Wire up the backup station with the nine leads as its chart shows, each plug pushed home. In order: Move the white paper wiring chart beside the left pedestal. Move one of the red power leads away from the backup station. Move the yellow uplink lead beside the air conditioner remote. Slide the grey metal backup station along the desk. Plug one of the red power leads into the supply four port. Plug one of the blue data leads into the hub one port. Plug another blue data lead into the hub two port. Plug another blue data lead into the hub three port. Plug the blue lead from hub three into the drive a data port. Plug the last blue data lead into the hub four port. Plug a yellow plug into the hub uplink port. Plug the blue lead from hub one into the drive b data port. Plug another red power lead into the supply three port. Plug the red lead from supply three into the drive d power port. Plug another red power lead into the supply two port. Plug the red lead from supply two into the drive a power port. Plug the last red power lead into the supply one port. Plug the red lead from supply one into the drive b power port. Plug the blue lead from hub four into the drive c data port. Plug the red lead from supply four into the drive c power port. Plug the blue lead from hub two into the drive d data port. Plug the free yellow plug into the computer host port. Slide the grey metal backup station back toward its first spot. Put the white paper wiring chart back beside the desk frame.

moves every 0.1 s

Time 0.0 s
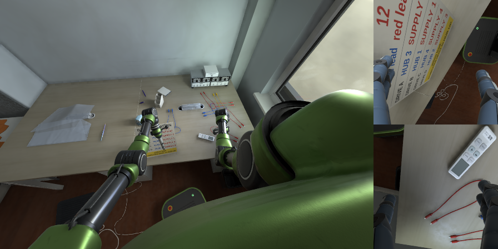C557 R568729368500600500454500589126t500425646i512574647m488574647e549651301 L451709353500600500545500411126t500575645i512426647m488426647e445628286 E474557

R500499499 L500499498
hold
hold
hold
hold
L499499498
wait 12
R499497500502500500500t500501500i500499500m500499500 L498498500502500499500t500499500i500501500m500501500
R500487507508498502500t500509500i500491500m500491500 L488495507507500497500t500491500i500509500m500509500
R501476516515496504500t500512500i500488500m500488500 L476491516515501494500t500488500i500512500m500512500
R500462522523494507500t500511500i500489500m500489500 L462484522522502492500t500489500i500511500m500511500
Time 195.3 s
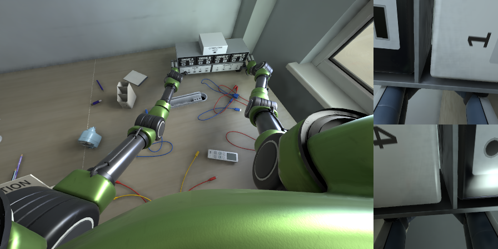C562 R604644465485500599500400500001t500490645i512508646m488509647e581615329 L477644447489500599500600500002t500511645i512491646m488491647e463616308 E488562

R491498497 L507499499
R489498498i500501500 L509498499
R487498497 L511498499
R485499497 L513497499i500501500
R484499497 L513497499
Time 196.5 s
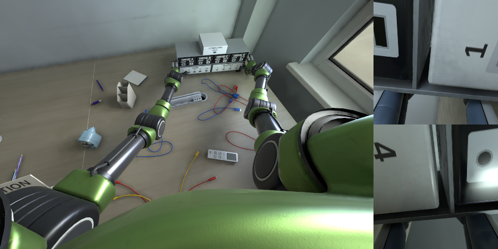C562 R603644464484500599502400500001t500490645i512507647m488509647e580616328 L478644447490500599503600500003t500511645i512490646m488491647e463615308 E488562

R484496498 L515492497i500504500
R483495498 L516490497
R483493497i500506501 L518489496
R483492497 L519487496i500502500
R482491497i500507501 L520486496i500501500
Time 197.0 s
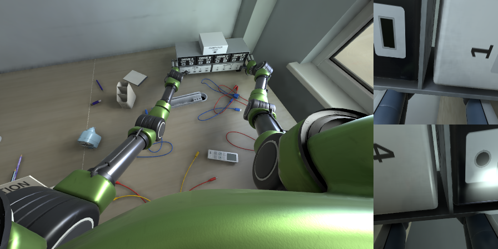C562 R603643463485500599503400500000t500490645i512507646m488509647e580617327 L478643446489500599503600500001t500511645i512493647m488491647e462617306 E488562

Ri500508501 L520486496
Li500498500
Ri500509501
Ri500510502 Li500496500
Ri500511502
Li500495500
R482491495i500512502 L521486494i500494500
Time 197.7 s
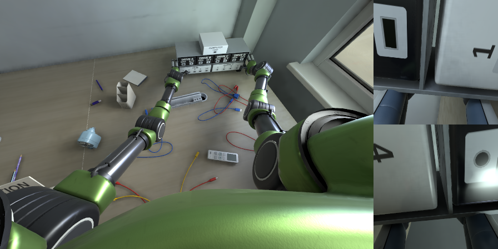C562 R603643462484500599503400500000t500490645i512506646m488509647e580618326 L478643446489500599502600500001t500511645i512494646m488491647e462617305 E488562

R482490493i500513502 L521485492
R483490492 L522484490i500493501
R483489490i500513502 L522483488
R483488488i500514502 L523482486i500492501
R483487487 L523481485
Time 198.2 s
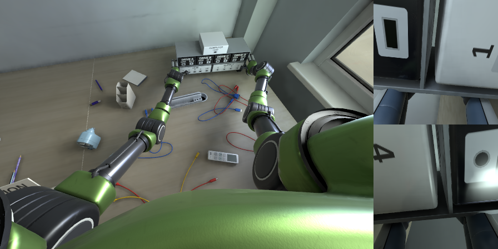C562 R603643460485500599503400501001t500490645i512507646m488509647e580620322 L478643443489501599502600499001t500511645i512494647m488491647e462619302 E488562

R483487487i500514502 L523480485i500492500
R483487487i500515502 L523479484i500491500
R483486487 L524479484i500490501
R483486487i500516503 L524479485i500489501
R483485487 L524478486i500487502
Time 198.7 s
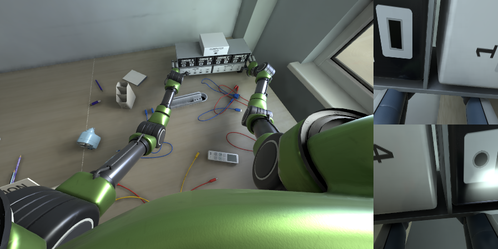C562 R603643457485500599503400501000t500490645i512507646m488509647e579623320 L478642440489501599502600499000t500511645i512496645m488491647e462623299 E488562

R483485488 L524477486i500486502
R483484489i500517503 L524477486i500485502
R483484489i500518503 L524476487i500484502
R483484489 L524476488i500482503
R482483490i500519503 L524476489i500480504
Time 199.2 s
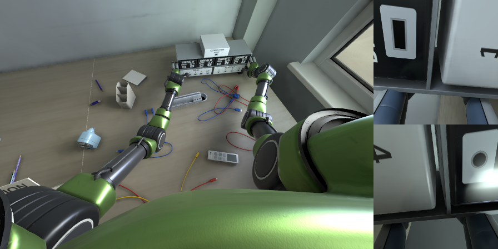C562 R604643454484500599503400501000t500490645i512506646m488509647e579625317 L479642437489501599502600499000t500511645i512497644m488491647e462626296 E488562

R482484492i500520504 L524476491i500479504
Ri500521504 Li500477505
R499493494501500500500 L499494494501500500500i500476505
Ri500522504 Li500475505
Ri500522504 Li500475505
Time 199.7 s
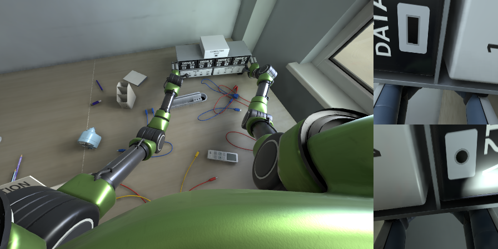C562 R604641455483498599504400499007t500490645i512520649m488509647e580626320 L479640438490499600502600502007t500511645i512481648m488491647e461628298 E488562

Ri500511501
Ri500503500 Li500495501
Ri500497500 L500501502i500501501
R499502501i500492500 L499501500i500507500
R500504501i500489499 L497503500i500511499
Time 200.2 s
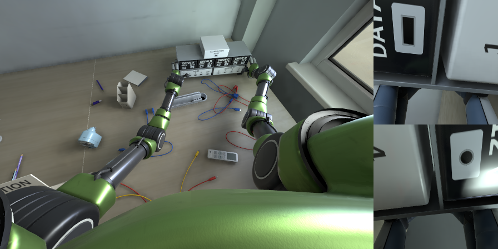C562 R605642456484499599503400500009t500490645i512524650m488509647e580625321 L479641438489500599502600500010t500511645i512475650m488491647e462626299 E488562

R501510502i500487498 L496510501i500513498
R500515503i500487497 L496515503i500513498
R498515503i500489497 L498515503i500509498
R497511502i500494499 L500511502
R495506500i500497499 L503506501i500503499
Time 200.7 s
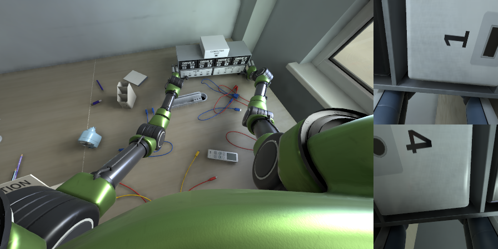C562 R605648457484499599503400500002t500490645i512510647m488509647e580623323 L478648440489500599501600500003t500511645i512490647m488491647e462625300 E488562

R493502499 L506502500
R490500498 L507499500
R488499497t500499500i500498499 L509497499
R486497496i500497499 L511495499
R484495496 L513493499
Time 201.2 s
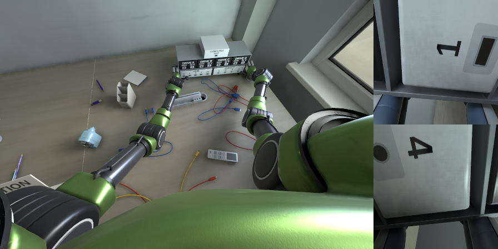C562 R604648457485499599504400500002t500490645i512509647m488509647e579624322 L479648440489500599503600500003t500511645i512490647m488491647e462624301 E488562

R484495496 L513492498i500502499
R484495496
Li500502499
hold
Ri500500499
hold
R483495496i500501499 L514490498
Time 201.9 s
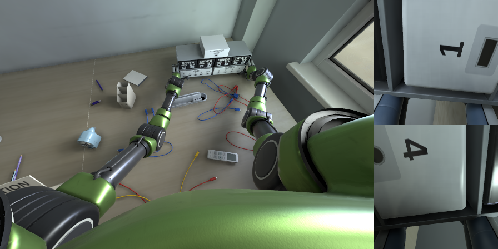C562 R604648456485499599505400500001t500490645i512507647m488509647e579625320 L479648439489500599503600500002t500511645i512491646m488491647e462625299 E488562

R483493496 L516488497
R482492496i500502499 L518485496i500501500
R482490496 L520483496
R482490494 L521482495i500499500
R482489492i500504500 L521483493i500497500
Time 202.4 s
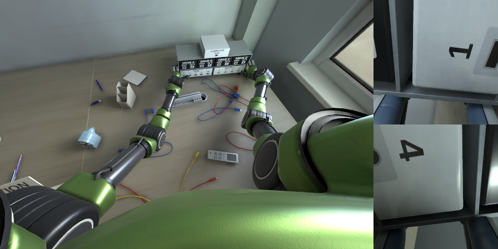C562 R604647455485499599505400499000t500490645i512505646m488509647e579625319 L479646438489501599503600500000t500511645i512496646m488491647e462625297 E488562

R482489490i500505500 L521484492i500495500
R482489488i500506500 L521483491i500494500
R482489487i500507500 L521483490i500493500
R482488487 L521482489
R482488487i500508500 L522482489i500491501
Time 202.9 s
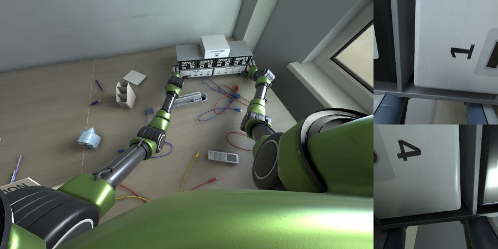C562 R604647452485499599505400500000t500490645i512505646m488509647e579627316 L479646436489501599503600500000t500511645i512496646m488491647e462627295 E488562

R483488486i500509501 L522481489
R483487486i500510501 L523481489i500489501
R483487486i500511501 L523480489i500488501
R483486487i500512501 L523480489i500487501
R483486487i500513502 L523479489
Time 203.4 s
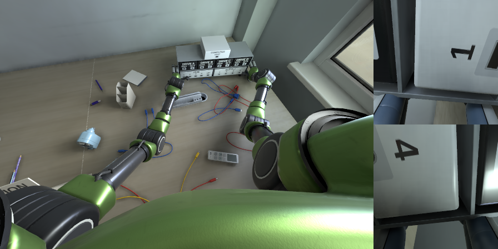C562 R604647449486499599505400500000t500490645i512504645m488509647e578630313 L479646434489501599503600500000t500511645i512496645m488491647e462629293 E488562

R483486487i500514502 L523479489i500485502
R484485486i500515502 L524478490i500484502
R484485486i500516502 L524478490i500483503
R484485487i500518503 L524477490i500482503
R483485487i500519504 L524477491i500481503
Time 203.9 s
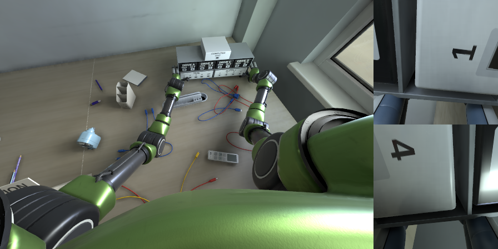C562 R605646446486500599504400500000t500490645i512503645m488509647e578632310 L480646432490501599503600500000t500511645i512497645m488491647e461631291 E488562

R483485487i500520504 L524476491i500480504
R483484487i500521504 L524476492i500478504
R499494495501500500500i500522504 L499495495501500500500i500477504
Ri500523504 Li500476504
R498493498i500523505 Li500477504
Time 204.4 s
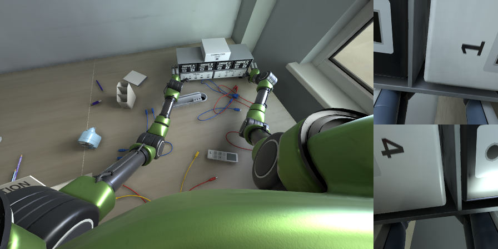C562 R605645447485498599505400499007t500490645i512519648m488509647e578633313 L480645433491498600504600502008t500511645i512480648m488491647e461632293 E488562

Li500488502
Ri500505501 L501502503i500496501
R500500501i500499500 L500500501i500502501
R503495497i500494500 L497495496i500507500
R506491494i500490499 L494492492i500511499
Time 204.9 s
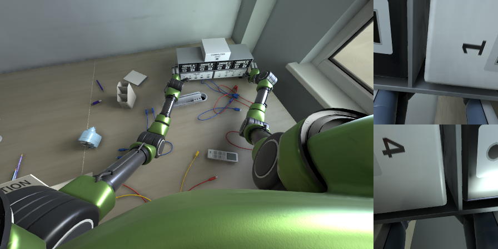C562 R606645447486499599505400500009t500490645i512523649m488509647e578632313 L479645433490500599503600501009t500511645i512478649m488491647e461631294 E488562

R509489492i500488499 L492490490i500512498
R509490492i500489498 L492490490i500511498
R506493494i500491498 Li500508498
Li500505499
L498498499
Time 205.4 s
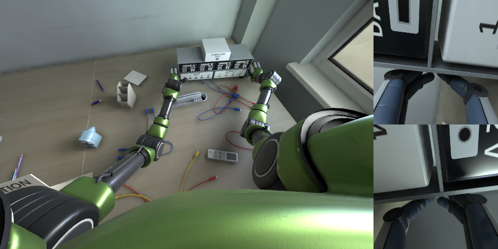C562 R609642445486499599504400500003t500490645i512510647m488509647e579633312 L477642430490500599503600500003t500511645i512491647m488491647e460634291 E488562

hold
hold
hold
hold
R500498500 L500498500
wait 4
R499496498 L499497499
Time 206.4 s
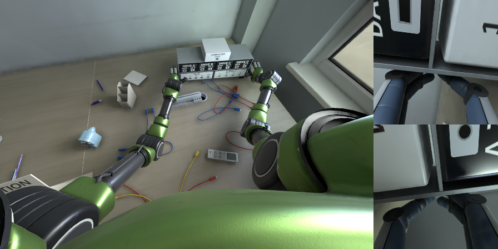C562 R609642445486499599504400500002t500490645i512509647m488509647e580633313 L477642431490500599503600501002t500511645i512491647m488491647e460634292 E488562

R499493499e500495501 L499494499e500494502
R499489499e501490502 L499490499e500490502
R500485499e501484502 L499485499e500484502
R500481498e501480501 L499481498e500480502
R500476498e500476501 L500477498e500476502
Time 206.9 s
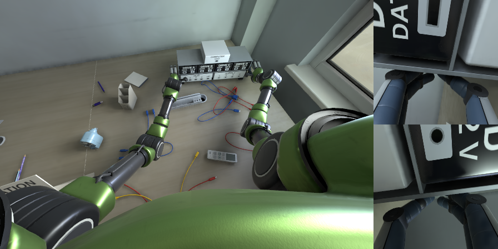C562 R609642445486499599504400500002t500490645i512509647m488509647e580633313 L477642431490500599503600501002t500511645i512491647m488491647e460634291 E488562

R499472499e500474502 L500473499e501474502
R499469499e501473502 L500469499e501473503
R499468499e501473502 L499468499e500473503
R499471499e500473502 L499471499e500473502
R499472499e500473502 L499473499e500473502
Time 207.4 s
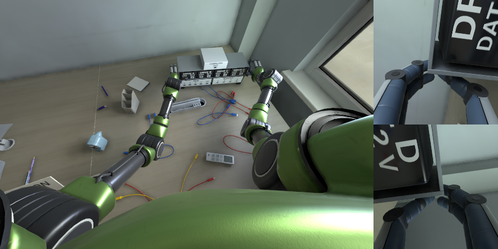C562 R609640445486499599504400500002t500490645i512509647m488509647e580632313 L477640431490500599503600501002t500511645i512491647m488491647e460634292 E488562

R499473499e500473502 L499474499e500473502
R499472499e500473502 L499473499e500473502
R499472498e500473502 L499473498e500473502
R499472498e500473502 L499473498e500473502
R499474498e500473502 L499474498e500473502
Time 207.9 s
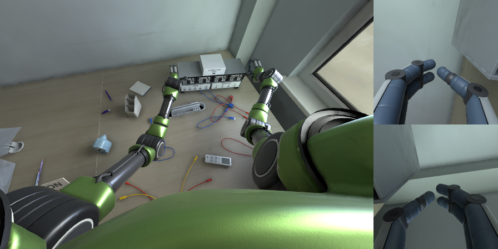C562 R609640445486499599504400500002t500490645i512509647m488509647e580633313 L477640430490500599503600501002t500511645i512491647m488491647e460634292 E488562

R499473499e501473502 L499474499e500473502
R499474499e501473502 L499474499e500473502
R499473499e501473502 L499473499e501473502
R499474499e501473502 L500474499e501473502
R500474499e501473502 L500475498e501473502
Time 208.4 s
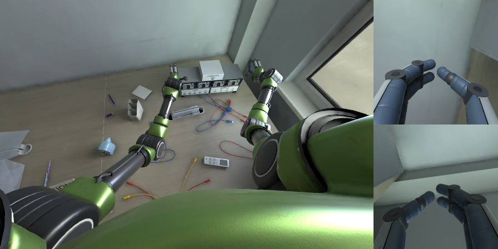C562 R609640445486499599504400500002t500490645i512509647m488509647e580631313 L477640430490500599503600501002t500511645i512491647m488491647e460632292 E488562

R500473499e501473502 L500474498e500473502
R499472498e501473502 L499473498e500473502
R499473498e500473501 L499474499e500473502
R499474498e500473502 L499474499e500473502
R499473499e501473502 L499474499e500473502
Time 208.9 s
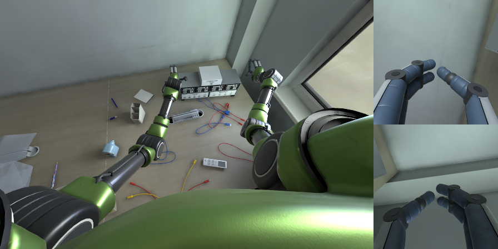C562 R609640445486499599504400500002t500490645i512509647m488509647e580633313 L477640430490500599503600501002t500511645i512491647m488491647e460634291 E488562

R499473499e501473502 L499473499e500473502
R499473499e501473502 L499474498e500473502
R499473498e501473502 L499473498e500473502
R499473498e501473502 L499473498e500473502
R499473498e501473502 L499473499e500473503
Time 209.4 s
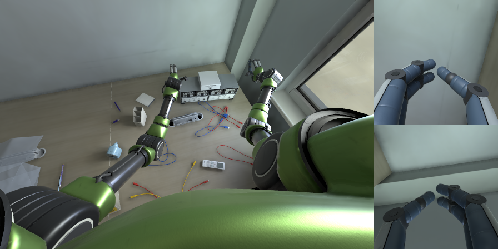C562 R609640445486499599504400500002t500490645i512509647m488509647e580633312 L477640430490500599503600501002t500511645i512491647m488491647e460634291 E488562

R499473499e501473502 L499474499e500473503
R499474499e501473502 L499475499e500473502
R499474499e501473502 L499474498e500473502
R499475498e500473502 L499475498e500473502
R499478498e500473501 L499478498e500473502
